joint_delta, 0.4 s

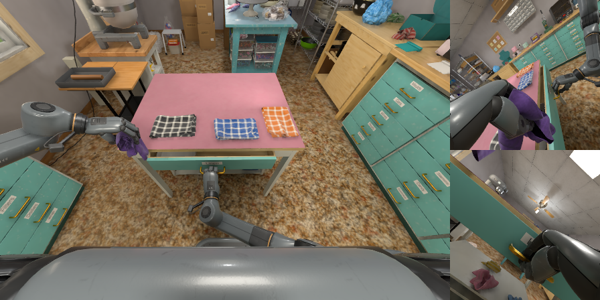R joints 6 6 -65 65 -88 -61 116, 468 76 12, 71 1 -71, 71 3 71, 0, tips 17 46 120, 24 54 123, 6 52 122, -13 56 120. L joints 5 96 -30 94 -25 55 84, 479 352 252, 9 -24 -97, -40 88 -25, 15, tips 17 -31 123, 25 -63 124, 6 -62 125, -14 -58 121. Torso joints 635. Base. Head 0 54. Camera 124 0 695, 58 0 -81, 0 -100 0

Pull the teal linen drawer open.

R466513481535485477491500t506523488i499484492m500495497r500496498 L496503503502503499497499t500499500i500501500m500500499r500500500 B500500500 E500499
